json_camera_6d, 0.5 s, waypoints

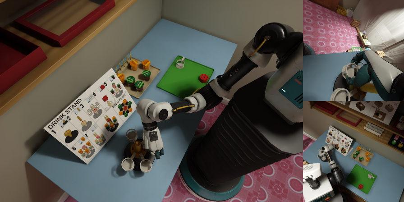R 23 217 817, -1 53 85, 26 82 -51, 47, tips 16 14 124, 24 75 125, 6 77 125, -10 43 56, -22 41 51. Base. Camera 1745, 0 -54 -84
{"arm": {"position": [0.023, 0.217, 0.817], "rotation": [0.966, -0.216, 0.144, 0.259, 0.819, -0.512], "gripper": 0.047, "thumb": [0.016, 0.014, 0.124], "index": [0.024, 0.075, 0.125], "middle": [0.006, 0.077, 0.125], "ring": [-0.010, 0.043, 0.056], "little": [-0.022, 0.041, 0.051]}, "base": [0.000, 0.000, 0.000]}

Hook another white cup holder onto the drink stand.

{"arm": {"position": [0.024, 0.218, 0.819], "rotation": [0.962, -0.225, 0.157, 0.274, 0.814, -0.513], "gripper": 0.032, "thumb": [0.017, 0.036, 0.120], "index": [0.023, 0.065, 0.123], "middle": [0.006, 0.065, 0.122], "ring": [-0.010, 0.043, 0.056], "little": [-0.021, 0.041, 0.052]}, "base": [0.000, 0.000, 0.000]}
